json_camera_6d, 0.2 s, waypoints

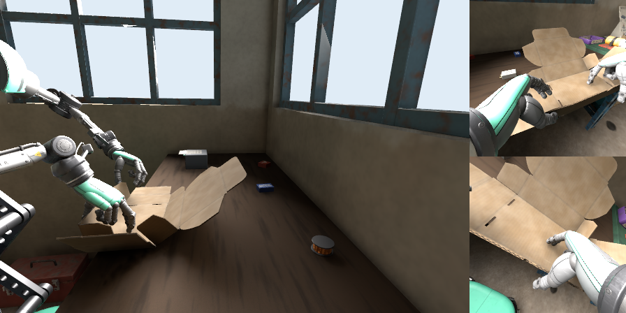R -337 178 605, -19 94 29, 97 14 18, 93, tips 16 -4 124, 24 102 126, 7 105 125, -10 40 66, -22 39 60. L -366 94 791, 14 92 -38, -99 14 -1, 40, tips 15 -19 124, 24 -74 125, 6 -75 125, -10 -40 66, -22 -39 60. Base. Camera 360, 2 -97 -25
{"right": {"position": [-0.337, 0.178, 0.605], "rotation": [-0.124, -0.317, 0.940, 0.973, 0.145, 0.177], "gripper": 0.093, "thumb": [0.016, -0.004, 0.124], "index": [0.024, 0.102, 0.126], "middle": [0.007, 0.105, 0.125], "ring": [-0.010, 0.040, 0.066], "little": [-0.022, 0.039, 0.060]}, "left": {"position": [-0.366, 0.094, 0.791], "rotation": [-0.041, -0.376, -0.926, -0.990, 0.142, -0.014], "gripper": 0.040, "thumb": [0.015, -0.019, 0.124], "index": [0.024, -0.074, 0.125], "middle": [0.006, -0.075, 0.125], "ring": [-0.010, -0.040, 0.066], "little": [-0.022, -0.039, 0.060]}, "base": [0.000, 0.000, 0.000]}

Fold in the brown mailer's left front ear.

{"right": {"position": [-0.344, 0.190, 0.607], "rotation": [-0.122, -0.320, 0.940, 0.961, 0.200, 0.192], "gripper": 0.076, "thumb": [0.016, -0.004, 0.124], "index": [0.024, 0.102, 0.126], "middle": [0.006, 0.087, 0.127], "ring": [-0.010, 0.040, 0.065], "little": [-0.021, 0.039, 0.060]}, "left": {"position": [-0.336, 0.093, 0.783], "rotation": [-0.073, -0.378, -0.923, -0.991, 0.131, 0.024], "gripper": 0.040, "thumb": [0.015, -0.019, 0.125], "index": [0.024, -0.075, 0.125], "middle": [0.006, -0.075, 0.125], "ring": [-0.010, -0.041, 0.066], "little": [-0.021, -0.039, 0.060]}, "base": [0.000, 0.000, 0.000]}
